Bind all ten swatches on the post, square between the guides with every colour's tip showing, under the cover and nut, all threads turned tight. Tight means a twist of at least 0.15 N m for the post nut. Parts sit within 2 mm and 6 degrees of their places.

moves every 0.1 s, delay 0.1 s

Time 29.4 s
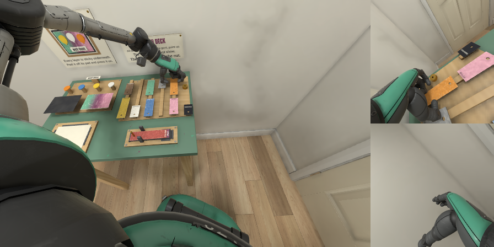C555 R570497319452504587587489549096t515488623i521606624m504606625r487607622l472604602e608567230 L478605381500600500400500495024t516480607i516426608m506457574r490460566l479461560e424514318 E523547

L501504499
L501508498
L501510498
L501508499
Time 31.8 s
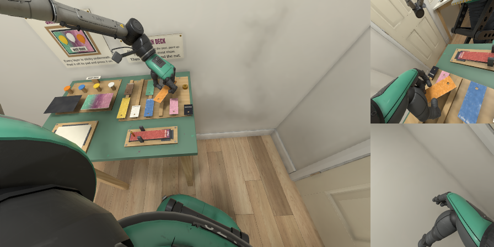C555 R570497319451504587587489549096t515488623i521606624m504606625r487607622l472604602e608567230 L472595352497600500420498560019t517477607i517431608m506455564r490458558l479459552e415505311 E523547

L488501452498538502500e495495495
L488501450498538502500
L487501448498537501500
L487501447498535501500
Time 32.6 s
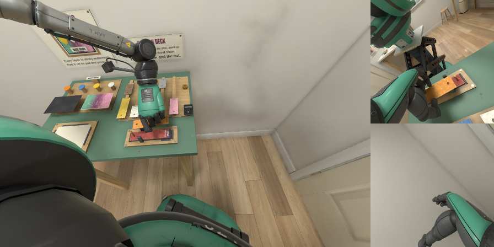C555 R570497319451504587587489549096t515488623i521606624m504606625r487607622l472604602e608567230 L463596317494600500491499600019t517477607i517431608m506455564r490458558l479459552e411500306 E523547

L498500491
hold
L500500499
hold
L499500499
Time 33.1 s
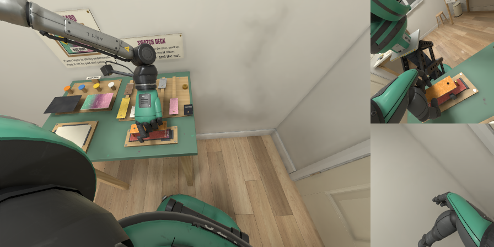C555 R570497319452504587587489549096t515488623i521606624m504606625r487607622l472604602e608567230 L462596313494600500495500600019t517477607i517431608m506455564r490458558l479459552e410499305 E523547

L495501500
L491503499
L489504499500499500500
L490504499
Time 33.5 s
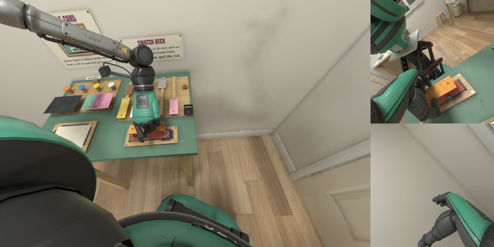C555 R570497319452504587587489549096t515488623i521606624m504606625r487607622l472604602e608567230 L460597313494600500495500600019t517477607i517431608m506455564r490458558l479459552e408499304 E523547

L493504500
L497504500
L499504500
L500503500
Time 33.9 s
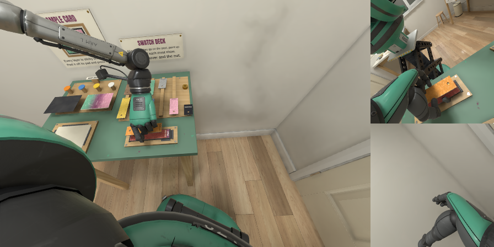C555 R570497319452504587587489549096t515488623i521606624m504606625r487607622l472604602e608567230 L457598313494600500494500600019t517477607i517431608m506455564r490458558l479459552e406500303 E523547

L500504500
L500504500
hold
hold
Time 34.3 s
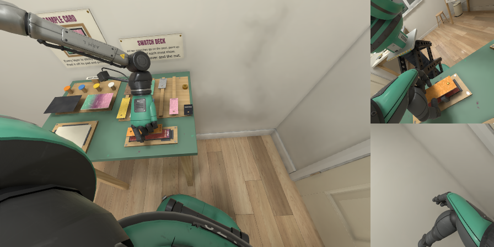C555 R570497319452504587587489549096t515488623i521606624m504606625r487607622l472604602e608567230 L457600313494600500494500600019t517477607i517431608m506455564r490458558l479459552e407501304 E523547

hold
L500500499
L500502499
L500506499
L500511500
L500514500
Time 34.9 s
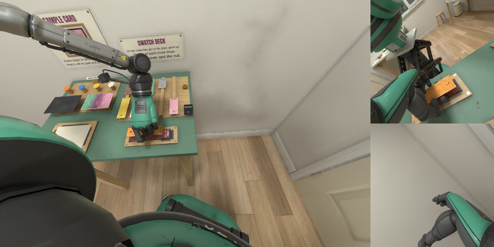C555 R570497319452504587587489549096t515488623i521606624m504606625r487607622l472604602e608567230 L457603313494600500494500600019t517477607i517431608m506455564r490458558l479459552e408502305 E523547

L500515500
L499513500
L499511500t500497500i500504500
L500505500t500499500i500500501
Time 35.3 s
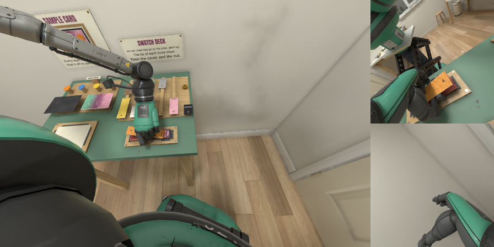C555 R570497319452504587587489549096t515488623i521606624m504606625r487607622l472604602e608567230 L457607313494600500494500600016t517476606i518434606m506455564r490458558l479459552e409503307 E523547

Lt500503500i499494501m500500501r500500501l500500501
Lt499506500i499492500m500501505r500500502l500502504
Lm500501507l500501503
Lm500501507r500503504l500500503
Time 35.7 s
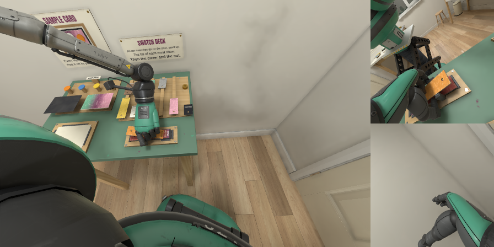C555 R570497319452504587587489549096t515488623i521606624m504606625r487607622l472604602e608567230 L457608313494600500494500600021t517478606i517428607m506456567r490458559l478460555e410504307 E523547

Lm500500505r500503504l500500503
L500497500l500500502
L500493499r500500502
L499484499m500500501l500500501
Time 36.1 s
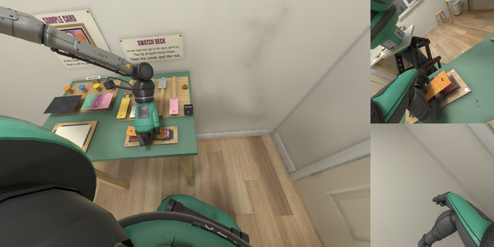C555 R570497319452504587587489549096t515488623i521606624m504606625r487607622l472604602e608567230 L457607313494600500494500600024t516480606i517427607m506457574r490461564l478460558e409503307 E523547

L499476500500499500500r500499501e488494489
L495473504500496500500r500499501
L490476508500491500500r500499502l501501501
L482485515500481500500l501501501
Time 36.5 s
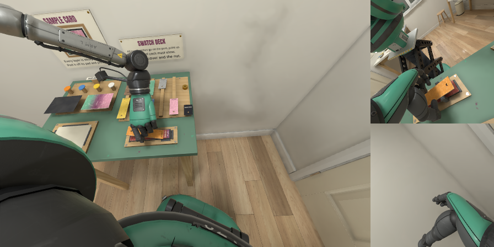C555 R570498319451504587587489549096t515488623i521606624m504606625r487607622l472604602e608567230 L456598314494600500490500600023t516480606i517427607m506457574r490460565l478460559e405502303 E523547

L476492521501471499500
L474498523501464499500
L475501522501462499500
L477502520501462499500
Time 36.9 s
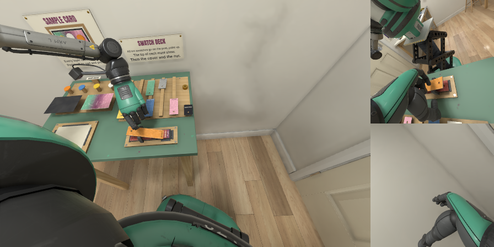C555 R570498319451504587587489549096t515488623i521606624m504606625r487607622l472604602e608567230 L447595322496600499451499587023t516480606i517427607m506457574r490460566l479461559e393506293 E523547

L478502519501463499500
L478501519501463499500
L477502520501463499500
L476504521501462499500
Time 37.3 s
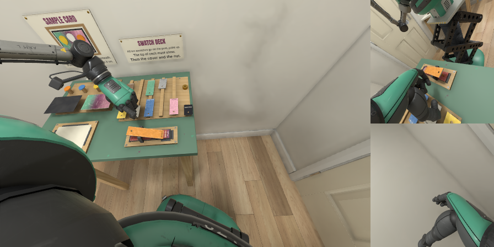C555 R570498319451504587587489549096t515488623i521606624m504606625r487607622l472604602e608567230 L438596330498600498413499550023t516480606i517427607m506457574r490460566l479461559e386507284 E523547

L476508521501463499500
L476513520501468500500
L480518517501475500500
L487519511501485500500
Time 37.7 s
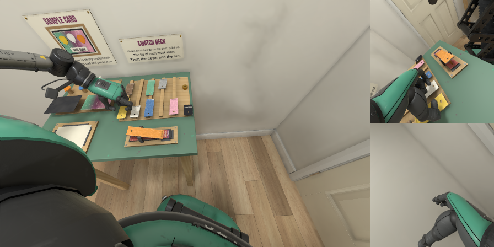C555 R570498319451504587587489549096t515488623i521606624m504606625r487607622l472604602e608567230 L428600338500600499400500504023t516480606i517427607m506457574r490460566l479461559e385503279 E523547

L495516505
L499509502
hold
hold
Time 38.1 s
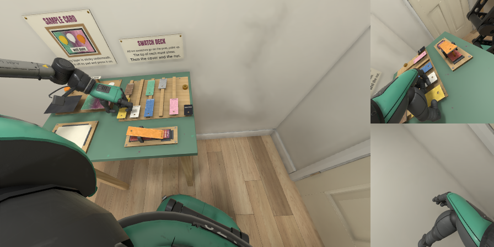C555 R570498319452504587587489549096t515488623i521606624m504606625r487607622l472604602e608567230 L425606341500600500400500495023t516480606i517427607m506457574r490460566l479461559e384507279 E523547

L501500499
L500499499
L500491499
L500482499
L501474499
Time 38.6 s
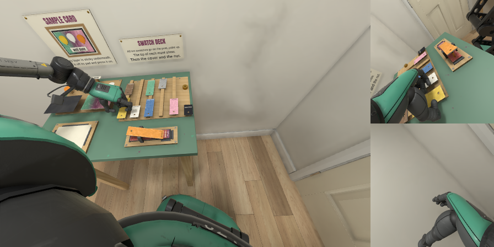C555 R570498319452504587587489549096t515488623i521606624m504606625r487607622l472604602e608567230 L426604340500600500400500495023t516480606i517427607m506457574r490460566l479461559e384506279 E523547

L503471497500502500500
L511475491498511501500
L518484485497521503500
L523493481496529505500
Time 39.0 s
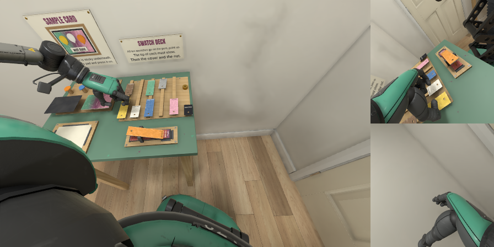C555 R570498319452504587587489549096t515488623i521606624m504606625r487607622l472604602e608567230 L429593338499600499400499505023t516480606i517427607m506457574r490460566l479461559e386499277 E523547

L524498481495533505500
L523500481494535505500
L521501482494535505500e512509527
L520501483495535505500
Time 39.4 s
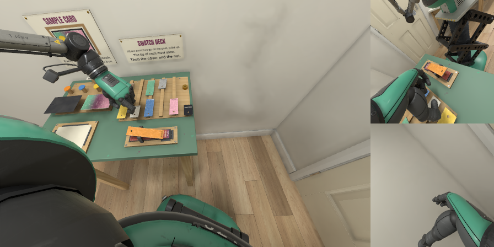C555 R570498319452504587587489549096t515488623i521606624m504606625r487607622l472604602e608567230 L438592330490599494413494549023t516480606i517427607m506457574r490460566l479461559e388502284 E523547

L520501483495536505500
L521501483495536505500
L522502483495535505500
L523503481495535505500
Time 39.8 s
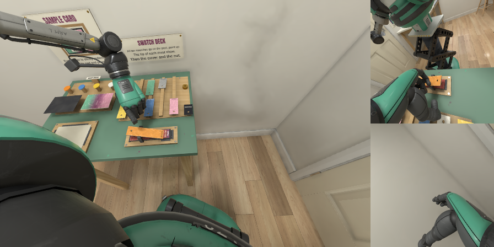C555 R570497319452504587587489549096t515488623i521606624m504606625r487607622l472604602e608567230 L446593323480598495449494586023t516480606i517427607m506457574r490460566l479461559e397501295 E523547

L524504480495534505500
L524508480495530504500
L522511481496523503500e529505520
L515513486498513502500e513513514
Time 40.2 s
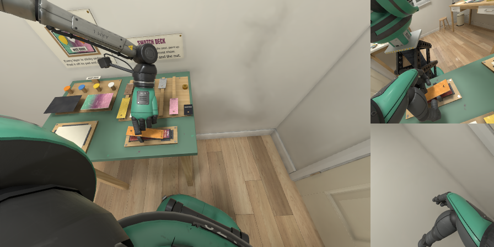C555 R570497319452504587587489549096t515488623i521606624m504606625r487607622l472604602e608567230 L455596315472596499492499600023t516480606i517427607m506457574r490460566l479461559e414497306 E523547

L507512493499505500500e502513508
L502507498e499509504
L501502499
hold
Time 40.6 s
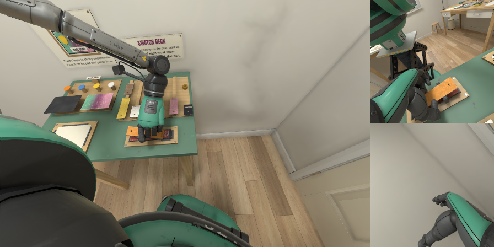C555 R570498319452504587587489549096t515488623i521606624m504606625r487607622l472604602e608567230 L458600312471596500500500600023t516480606i517427607m506457574r490460566l479461559e418502311 E523547

hold
L498504501
L496508501
L496510500
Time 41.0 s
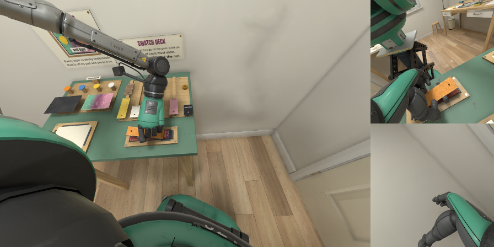C555 R570498319452504587587489549096t515488623i521606624m504606625r487607622l472604602e608567230 L458601313471596500500500600023t516480606i517427607m506457574r490460566l479461559e418503311 E523547

L498508499
L499506499
L500503500t500498500i500502500
Lt501496501i501504501
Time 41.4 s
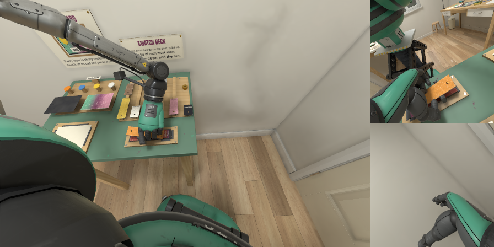C555 R570498319452504587587489549096t515488623i521606624m504606625r487607622l472604602e608567230 L457604312471596500500500600023t516480606i517427607m506457574r490460566l479461559e418504312 E523547

L500500500t501496500
Lt501496500i501505500
L500500500499500500500t500498500i500501500
Lt500499499i500502499m500500499r500500499
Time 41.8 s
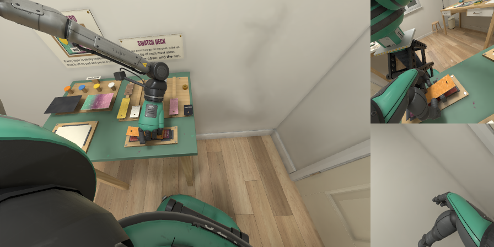C555 R570498319452504587587489549096t515488623i521606624m504606625r487607622l472604602e608567230 L457604312471596500500500600019t517477607i517430608m506457574r490460566l479461559e418504312 E523547

Lt500498499i500504499m500500497r500500497l500500497
L500498500
L500495500t500496499i501505499m500500497r500500497
L501487500m500500497r500500497l501499498
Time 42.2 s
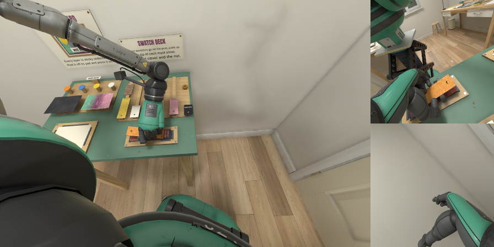C555 R570498319452504587587489549096t515488623i521606624m504606625r487607622l472604602e608567230 L457603313471596499500501600018t517477607i517431608m506457571r490460563l479461557e418503312 E523547

L503481499500499498500i501505498m500500497r500500497l501499498
L506481500501498490500m500500497r500500497l501499498
L508486501501497483500m500500497r500500497l500500498
L508492501501497483500
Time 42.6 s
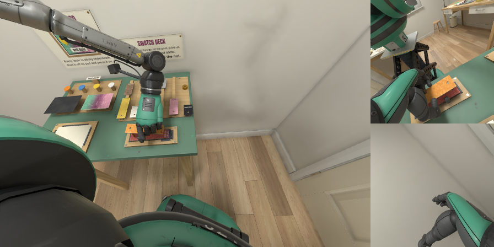C555 R570498319451504587587489549096t515488623i521606624m504606625r487607622l472604602e608567230 L459597313480598500498500600018t517477607i517431608m506456568r490460560l479460555e414502309 E523547

L506497500501498488500m500499497r500499498l500499498
L504500500
hold
Lr499498499
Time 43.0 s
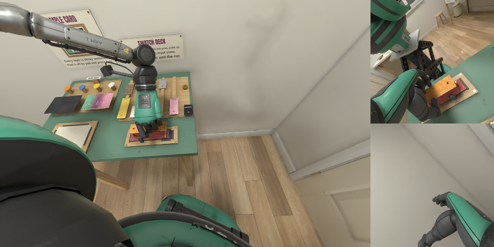C555 R570498319452504587587489549096t515488623i521606624m504606625r487607622l472604602e608567230 L462596313494600500495499600019t517477607i517431608m506456565r491459558l479459552e406504305 E523547

hold
L499500500
L495501500500500499500
L491503499500500498500
L489504499500500498500
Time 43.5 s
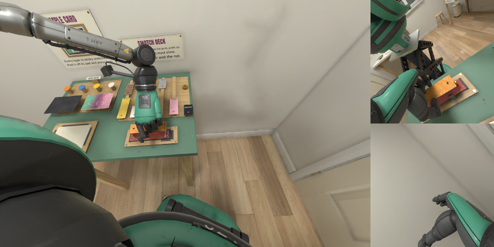C555 R570498319452504587587489549096t515488623i521606624m504606625r487607622l472604602e608567230 L461596313495600500495500600019t517477607i517431608m506455564r490458557l479459552e404505304 E523547

L490505499500500498500
L494505500
L497504500
L499503500
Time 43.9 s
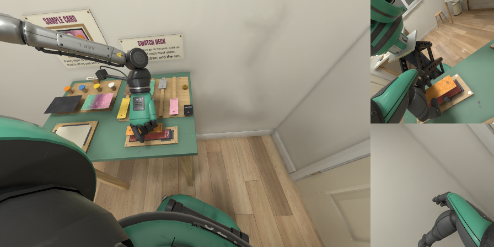C555 R570498319452504587587489549096t515488623i521606624m504606625r487607622l472604602e608567230 L458598313497600500495500600019t517477607i517431608m506455564r490458557l479459552e401507302 E523547

L500503500
L500504500
L500504500
hold
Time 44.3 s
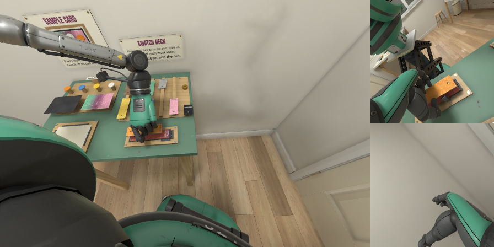C555 R570498319452504587587489549096t515488623i521606624m504606625r487607622l472604602e608567230 L457600313497600500495500600019t517477607i517431608m506455564r490458557l479459552e402507303 E523547

hold
hold
L500503500
L500506500
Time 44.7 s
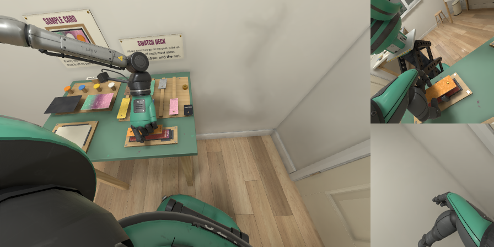C555 R570498319452504587587489549096t515488623i521606624m504606625r487607622l472604602e608567230 L457600313497600500495500600019t517477607i517431608m506455564r490458557l479459552e402507303 E523547

L500507500
L500506500
hold
hold
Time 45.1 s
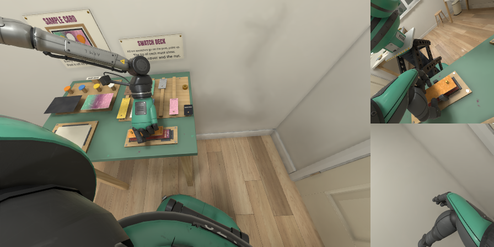C555 R570498319452504587587489549096t515488623i521606624m504606625r487607622l472604602e608567230 L457603313497600500495500600019t517477607i517431608m506455564r490458557l479459552e403508304 E523547

hold
L499500499
L499501499
L500504499
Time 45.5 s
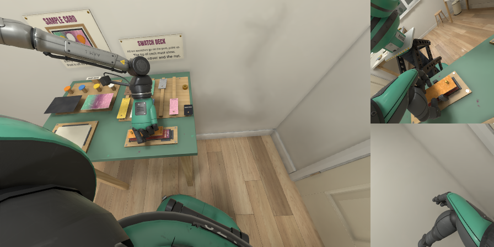C555 R570498319452504587587489549096t515488623i521606624m504606625r487607622l472604602e608567230 L457603313497600500495500600019t517477607i517431608m506455564r490458557l479459552e403508304 E523547

L500507500
L500509500
L500509500
L500507500
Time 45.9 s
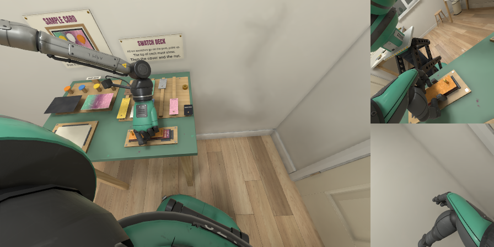C555 R570498319452504587587489549096t515488623i521606624m504606625r487607622l472604602e608567230 L457607313497600500495500600019t517477607i517431608m506455564r490458557l479459552e404509305 E523547

L500504500t499497499i500504499
L500502500t500499500i500501500
Lt500501500i500499500
Lt500502500
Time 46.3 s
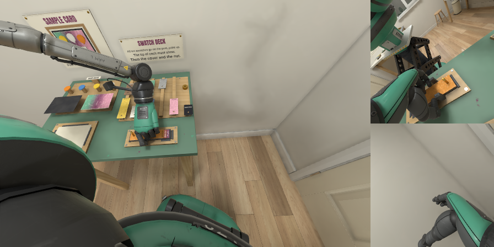C555 R570498319452504587587489549096t515488623i521606624m504606625r487607622l472604602e608567230 L457608313497600500495500600019t517477607i517431608m506455564r490458557l479459552e405509306 E523547

Lt500503500i500497500
Lt500504500i500496500m500500502r500501501l500501501
Lt500502500m500501505r500500502l500500503
Lm500500506r500502506l500502505
